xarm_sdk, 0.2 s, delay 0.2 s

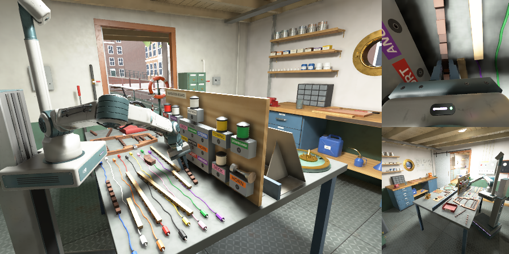R 610 81 882, 28 9 -96, -92 -27 -29, 16. Base. Camera 590 -873 1348, 6 97 -25, 100 -7 -2
arm.set_servo_cartesian([609.5, 81.1, 882.1, -163.0, 0.5, -73.7])
arm.set_gripper_position(126)
base.move(0.0, 0.0, 0.0)

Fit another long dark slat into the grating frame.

arm.set_servo_cartesian([609.4, 80.9, 890.4, -163.0, 0.5, -73.8])
arm.set_gripper_position(0)
base.move(0.1, 0.0, 0.0)
